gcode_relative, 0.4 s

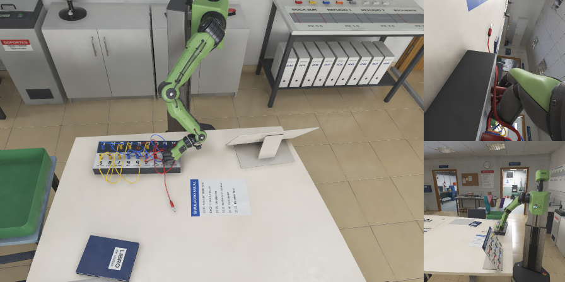R -93 -540 67, -89 -2 -46, -5 -99 13, 2, tips 15 36 104, 19 60 107, 6 45 66, -10 41 60. Base. Camera 180 -1446 1358, -2 63 -77, 99 13 8

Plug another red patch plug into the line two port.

G91 G1 X1.5 Y-0.2 Z3.1 A-0.4 B0.2 C0.5 S16.3
M100 (thumb) 2.5 -6.4 1.8
M100 (index) -0.3 3.8 1.0
M100 (middle) 0.8 -0.8 8.5
M100 (ring) 0.0 -0.8 1.5
